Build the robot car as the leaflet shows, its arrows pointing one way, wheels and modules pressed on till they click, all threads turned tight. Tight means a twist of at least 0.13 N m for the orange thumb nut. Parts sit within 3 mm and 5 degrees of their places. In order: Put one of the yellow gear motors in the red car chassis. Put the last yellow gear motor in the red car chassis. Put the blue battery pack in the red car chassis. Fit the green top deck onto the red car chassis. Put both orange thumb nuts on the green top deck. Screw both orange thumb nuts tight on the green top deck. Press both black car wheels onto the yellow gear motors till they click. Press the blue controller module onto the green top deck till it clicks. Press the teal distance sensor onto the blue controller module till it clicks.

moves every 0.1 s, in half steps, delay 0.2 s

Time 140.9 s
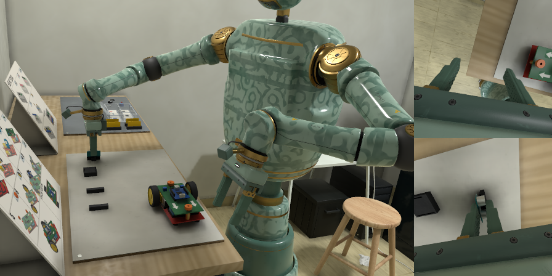C520 R416637559501600498464502593012e457567619 L524616441469594486459500591076e611563426

R545446460502546499500
R563464440502566499500
R573482427501578497500
R578490423501584497500
R579490421502586499500
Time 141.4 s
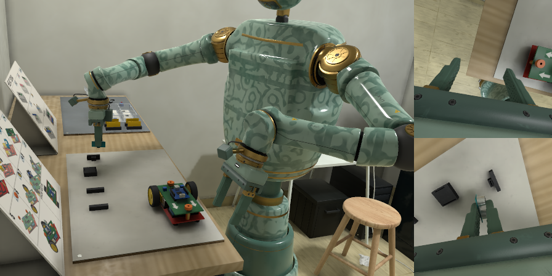C520 R424625551500600498494502600012e455563618 L524616441469594486459500591076e611563426

R580490423502586499500
R580490423501586497500
R576490424502584499500
R575490422502584499500
R577490421502586499500
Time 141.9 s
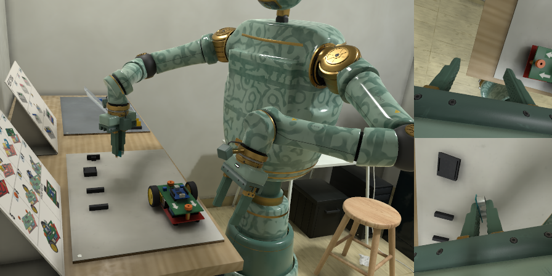C520 R445622530500600499567501574012e453563603 L524616441469594486459500591076e610563426

R576490424500586500500
R576490424500584500500e513492416
R576490424500584500500e518492412
R578490423501586502500e523486410
R577490421501586502500
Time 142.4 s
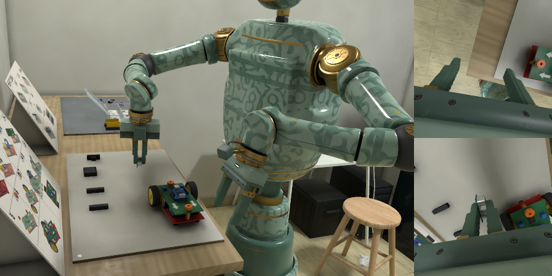C520 R466620508500600499600500505012e453561581 L524616441469594486459500591076e610563426

R575488422500584500500
R576490424500584500500
R573492427498580501500
R562494433499572503500
R544504453498552501500
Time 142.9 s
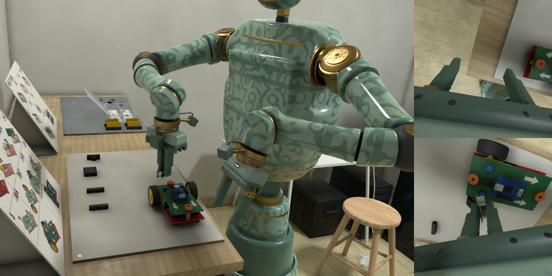C520 R487617487500600501574500432012e462555555 L524616441469594486459500591076e610563426

R528514472498530501500
R511512489497514499500
hold
R501500502500500500500
hold
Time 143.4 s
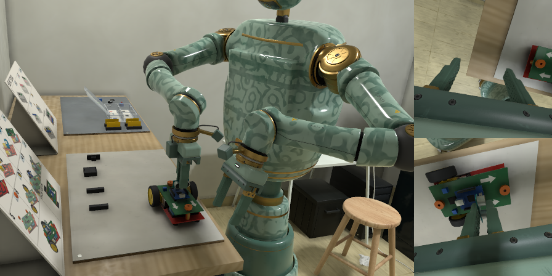C520 R498619476500600499540500408012e471554544 L524616441469594486459500591076e610563426

hold
R504508499
R507516497498498501500
R508518499
R504512500
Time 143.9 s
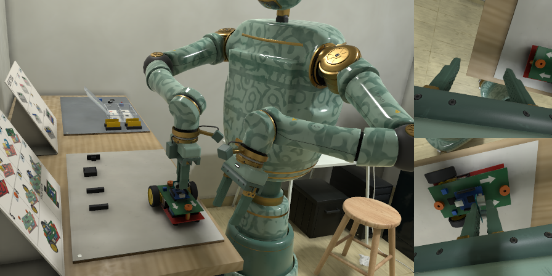C520 R499619476500600500540500408012e472554543 L524616441469594486459500591076e611563426

R501506502500498500500
hold
hold
hold
R500504500
